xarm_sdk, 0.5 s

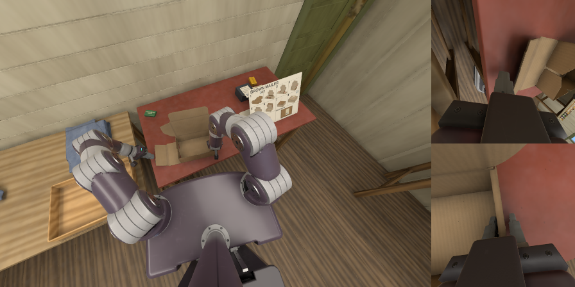R 455 -120 25, 50 -10 -86, 2 -99 12, 26. L 447 304 29, -1 -50 -86, 0 -86 50, 0. Base. Camera 2 -15 904, 44 -11 -89, -24 -97 0
right.set_servo_cartesian([455.3, -120.1, 24.9, 172.0, -29.5, 5.1])
right.set_gripper_position(233)
left.set_servo_cartesian([447.4, 303.7, 29.0, 149.7, 0.6, -0.1])
left.set_gripper_position(0)
base.move(0.0, 0.0, 0.0)

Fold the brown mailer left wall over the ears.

right.set_servo_cartesian([454.1, -120.7, 15.8, 170.9, -31.3, 5.0])
left.set_servo_cartesian([449.0, 284.1, 22.5, 149.5, 0.2, -0.1])
